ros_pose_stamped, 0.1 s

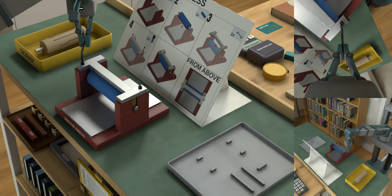R 656 -90 162, 0 0 -100, -75 66 0, 3. Base. Camera 70 -1090 832, 50 62 -60, 78 -62 0
pose: {position: {x: 0.6562, y: -0.0902, z: 0.1623}, orientation: {x: -0.413, y: 0.911, z: 0.000, w: 0.001}}
gripper: {position: 0.0034}
base: {forward: 0.0000, left: 0.0000, turn_left: 0.000}

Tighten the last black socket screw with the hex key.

pose: {position: {x: 0.6644, y: -0.0993, z: 0.1613}, orientation: {x: -0.316, y: 0.949, z: 0.000, w: 0.001}}
gripper: {position: 0.0000}
